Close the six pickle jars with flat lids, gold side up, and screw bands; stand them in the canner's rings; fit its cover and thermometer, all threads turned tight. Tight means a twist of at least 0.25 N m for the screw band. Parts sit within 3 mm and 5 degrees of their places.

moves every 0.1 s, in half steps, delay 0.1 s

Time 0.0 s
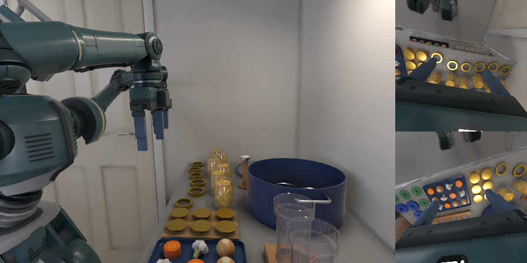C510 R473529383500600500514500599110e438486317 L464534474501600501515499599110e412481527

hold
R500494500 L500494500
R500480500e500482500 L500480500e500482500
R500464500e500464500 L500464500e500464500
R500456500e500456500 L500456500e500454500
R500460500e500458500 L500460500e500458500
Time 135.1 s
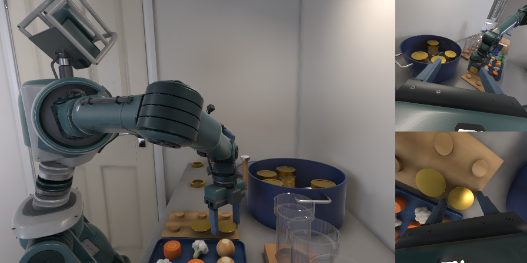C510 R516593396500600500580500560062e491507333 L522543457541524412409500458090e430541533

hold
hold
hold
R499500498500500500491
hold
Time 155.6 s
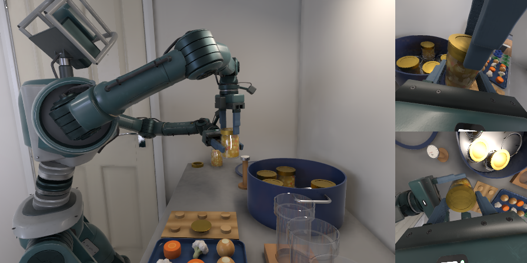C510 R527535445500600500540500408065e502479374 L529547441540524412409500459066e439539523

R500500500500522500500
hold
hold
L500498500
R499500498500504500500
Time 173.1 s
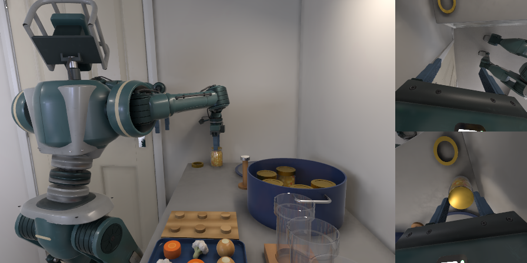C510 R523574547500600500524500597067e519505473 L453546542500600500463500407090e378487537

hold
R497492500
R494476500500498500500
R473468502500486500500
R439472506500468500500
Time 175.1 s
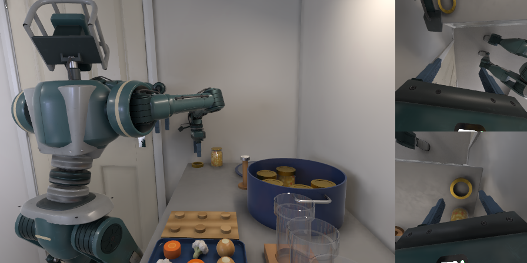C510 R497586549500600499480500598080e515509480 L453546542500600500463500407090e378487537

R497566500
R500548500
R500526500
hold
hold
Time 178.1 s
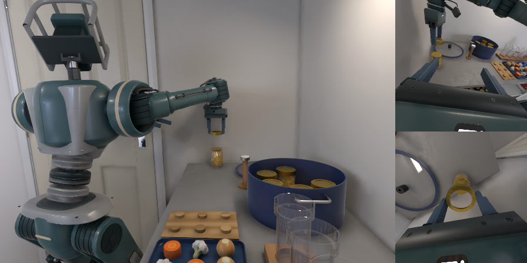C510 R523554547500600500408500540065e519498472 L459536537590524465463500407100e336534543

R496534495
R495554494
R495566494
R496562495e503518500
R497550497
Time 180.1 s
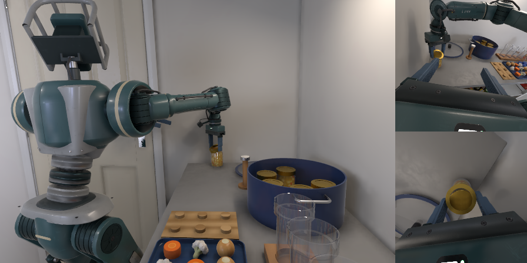C510 R522575545500600501463500593065e520506471 L459536537590524465463500407100e336534543

R502508496498616501500
R500508497498602501500
R500508497498586501500
R500508497498566501500
R500508497500546500500
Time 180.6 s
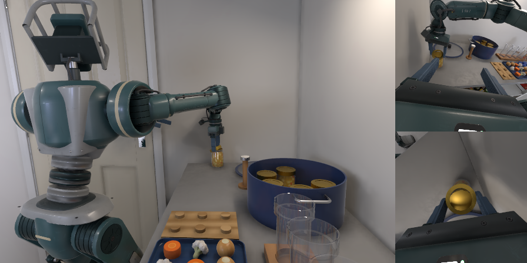C510 R522575545500600500546500589065e520505471 L459536537590524465463500407100e336534543

R502508499500524500500
hold
hold
R499492498
R496474498500496500500
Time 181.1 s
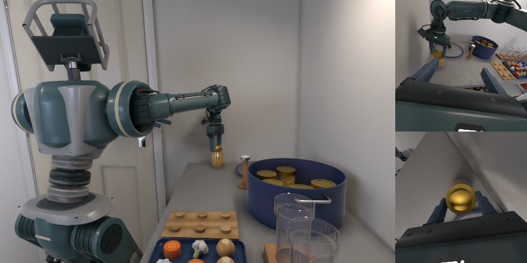C510 R522575545500600500555500584065e520505471 L459536537590524465463500407100e336534543

R485446495500478500500
R471430488500456500500
R456434486500432500500
R444448482500414500500
R440456480498408501500e502476487
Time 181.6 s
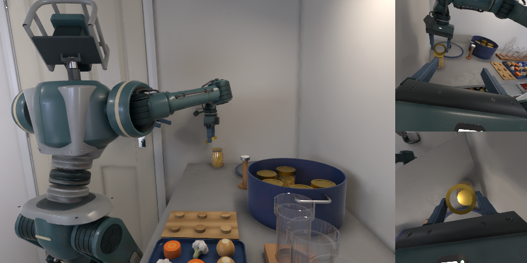C510 R513560542500600501510499599065e522499467 L459536537590524464463500407100e336534543

R439458479498408501500
R439458479500408500500
R441458478500406500500 L500504500
R440456480500406500500 L509516498
R440458480499406498500e494480502 L520530493
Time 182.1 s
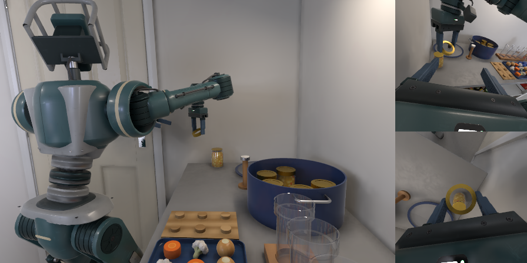C510 R497549536500600501431500573065e522494465 L460538537590524464463500407100e336535543

R440458480499408498500e493478504 L542536484
R439456479498408501500e491482508 L563534474
R442458479498410501500e491486508 L570528471
R446462481500416500500e489486512 L565520475
R458470486500434500500e491488511 L554514479
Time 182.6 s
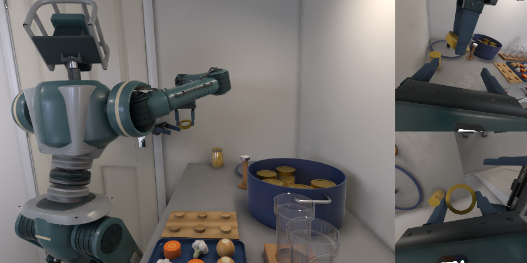C510 R481537531500600500400500498065e520489467 L475545531590524464463500407100e350539542

R471478491500454500500 L542512484
R485490495498476501500 L525508492
hold
R500502500500500500500
hold
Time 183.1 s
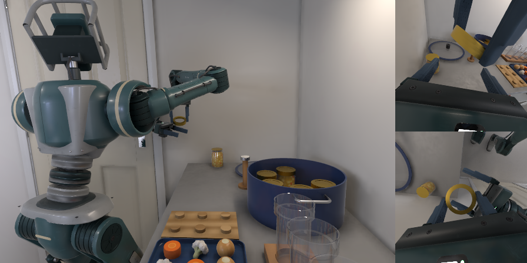C510 R477534530500600500403500476065e519488468 L481547528590524464463500407100e356539541

R500500500
R500500500500500500500 L497498500
L484496506
R503502500500502500500 L467492513
R510516499500510500500 L443486523
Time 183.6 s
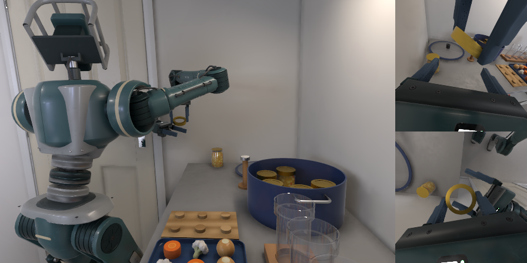C510 R477535530500600500403500477065e519488468 L477546530590524465464500407100e352539542

R519536497500520500500 L430480527
R529556493500530500500 L437482526
R537568491500538500500 L456488517
R542574490500542500500 L478494508
R543574491500542500500
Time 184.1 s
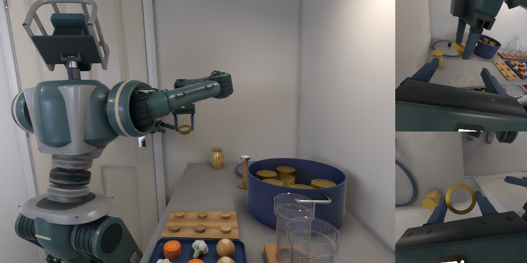C510 R485549528500600500400500505065e523495463 L464543535590524465464500407100e340538542

R540574491500540500500e516526476
R539576493500540500500e514526477
R533578492500534500500e509528486
R524580495500526500500e508532491
R514582498502514499500e503530500
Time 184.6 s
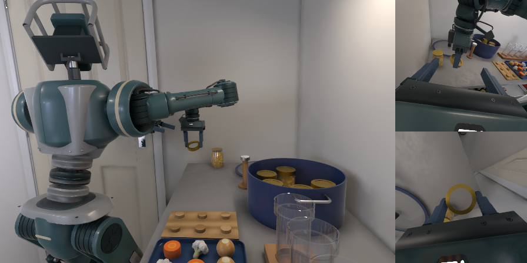C510 R494570526500600499407500537065e526503459 L464542535590524464463500407100e340538542

R507584499502506499500e500528506
R503584500 Le500494503
R501578502
R500562500
R500542500
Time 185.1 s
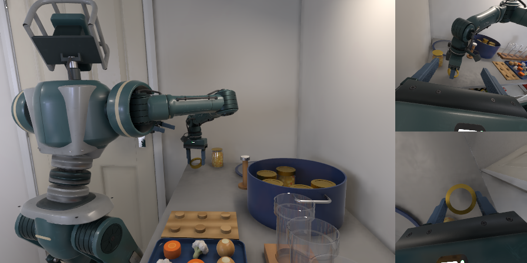C510 R495591526500600500408500540065e525511462 L464542535590524464463500407100e340537542

R498526501
R498516501
R500512500
R500514497
R500516497
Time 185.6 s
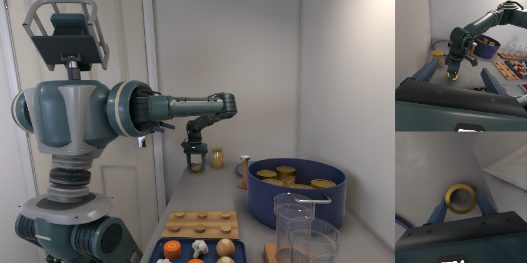C510 R495595526500600500408500539065e525513463 L464542535590524464463500407100e340537542

R500516497
hold
hold
hold
R500502497500500500510
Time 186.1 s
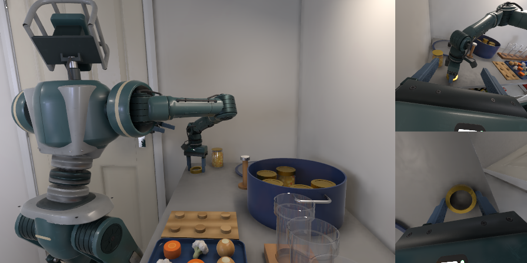C510 R495597526500600500408500540065e525513463 L464542535590524464463500407100e340537542

hold
hold
hold
hold
R500496503
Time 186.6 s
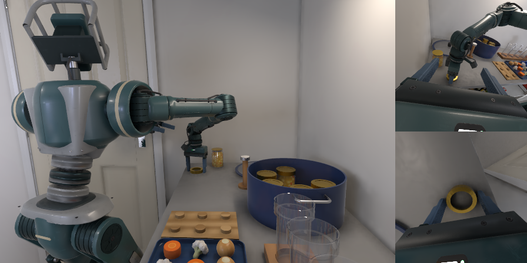C510 R495597525500600500408500540075e525514463 L464542535590524464463500407100e340537542

R500496500500500500481
R500498500
hold
hold
hold
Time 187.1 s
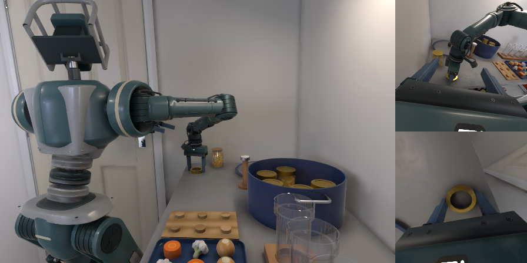C510 R495597526500600500408500540065e525513463 L464542535590524464463500407100e340537542

hold
R500480500 L491488502
R500454500 L483476507
R500420500 L478470508
R501396502 L480474507
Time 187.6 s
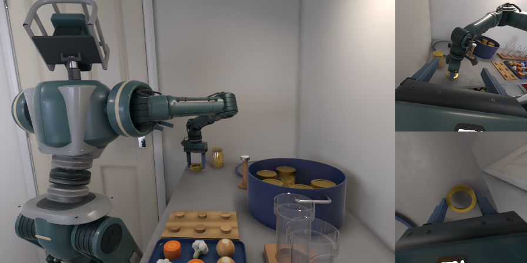C510 R495588526500600500408500540065e526510461 L461539536590524465464500407100e337535543

R518386511 L488482505
R538392525e499456496
R564412542
R582432554 L500502500
R588446558
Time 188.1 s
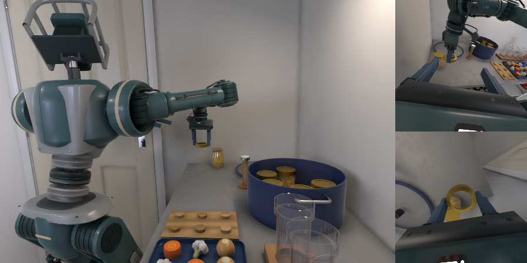C510 R508562534500600500408500540065e525501461 L459536537590524464463500407100e336534543

R587452557500500500500
R569464546
R546476531
R523488514
R507496505
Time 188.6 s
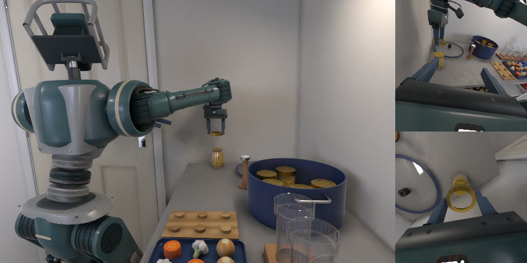C510 R523553544500600500408500540065e521499469 L459536537590524465463500407100e336534543

hold
hold
hold
R500518500
R500538500
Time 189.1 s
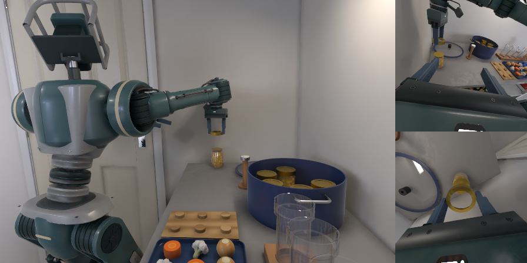C510 R523555544500600500408500540065e521499469 L459536537590524464463500407100e336534543

R502558499
R500568500
R499566498
R500556500
R500542500
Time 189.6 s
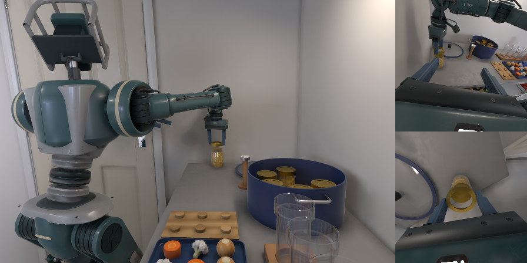C510 R523571544500600500408500540065e521506470 L459536537590524464463500407100e336534543

R500534500
R500526500
R500518500
R500514500
hold
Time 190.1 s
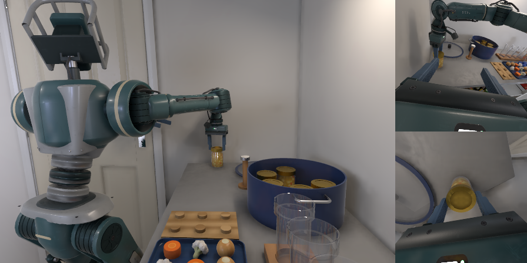C510 R523575544500600500408500540065e521508470 L459536537590524464463500407100e336534543

hold
R500516500498514501500e497496503
R500516500498530501500e498498501
R500516500500550500500e500502500
R500516500498566501500
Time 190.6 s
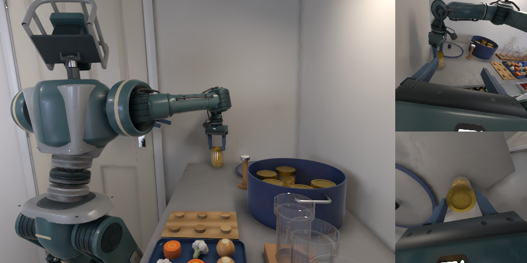C510 R523575544500600501418500557065e521507470 L459536537590524465463500407100e336534543

R500516500498582501500
R500516500498592501500
R500516500498598501500
R500516500498600501500
R500516500500600500500
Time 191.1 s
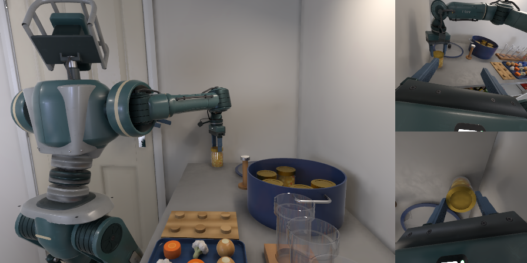C510 R523575544500600500486500599065e521507471 L459536537590524464463500407100e336534543

R500516500500596500500e498494501
R500516500500586500500e498494501
R500514500498574501500
R500514500498556501500
R500514500500538500500
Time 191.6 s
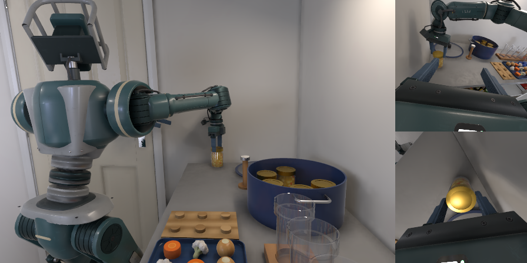C510 R523575544500600500555500584065e521506471 L459536537590524464463500407100e336534543

R502514499500520500500
hold
hold
R499498498
R496478498498496501500
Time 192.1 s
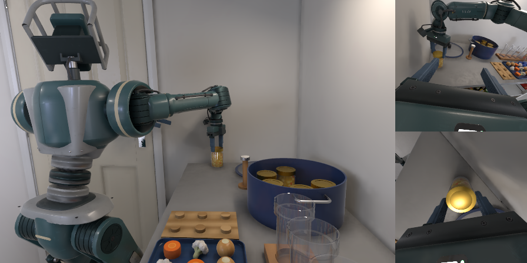C510 R523575544500600500562500579065e521505470 L459536537590524465463500407100e336534543

R485446495500478500500
R471420491502456499500
R456426486502432499500
R443442483500414500500
R439452482498404501500
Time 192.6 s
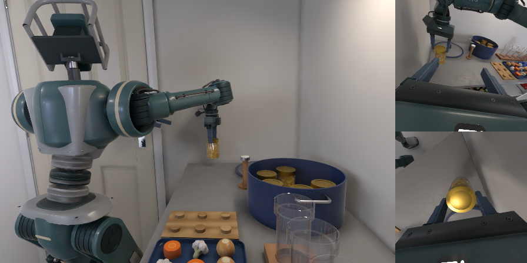C510 R514561541501600500519499598065e522499467 L459536537590524464463500407100e336534543

R438452480498404501500
R436454479500404500500e499478496
R438454480500404500500e497476497 L500502500
R438454480500404500500e496480501 L507516496
R436454482500404500500e494482502 L519532491
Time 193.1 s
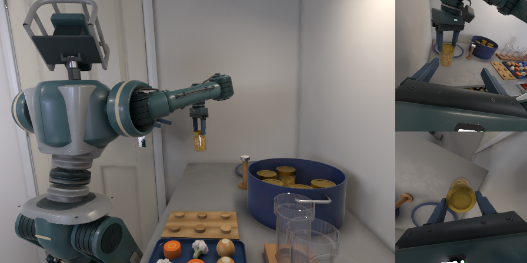C510 R498549536500600500435500576065e522494465 L460538537590524464463500407100e336534543

R438456480500404500500e492484507 L541536483
R438454480500404500500e492484507 L561532476
R439456479500406500500e491486511 L571526472
R443460481500412500500e489486512 L565522475
R454468487500432500500e491488511 L554516479
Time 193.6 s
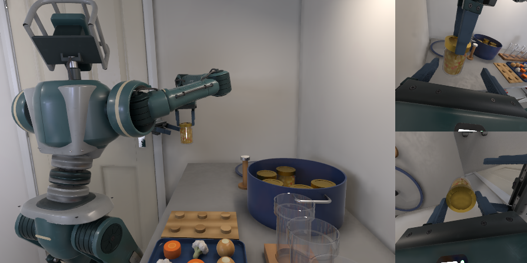C510 R481537531500600500400500500065e520490467 L475546531590524464463500407100e350538542

R468476491500452500500e491490511 L541512483
R485486495500474500500 L523506490
R496494498 L507502496
hold
hold
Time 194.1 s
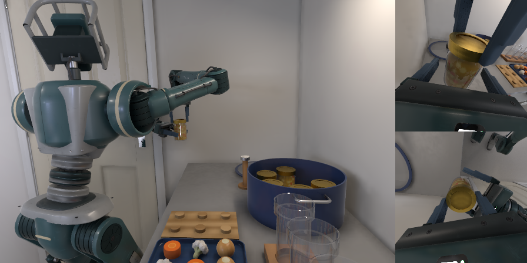C510 R477534530500600500403500478065e519489468 L481547528590524464463500407100e356538541

hold
L500500500502500499472
hold
L500500500500500500500
hold
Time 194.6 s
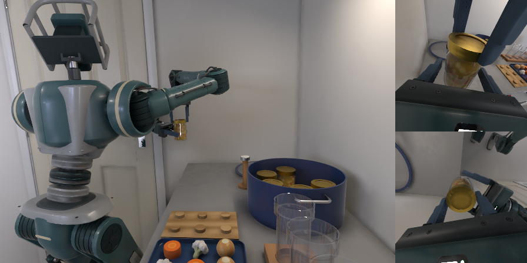C510 R477535530500600500402500478065e519489468 L481547528590524465463500407077e355539541

hold
hold
L500500500500500500484
hold
hold
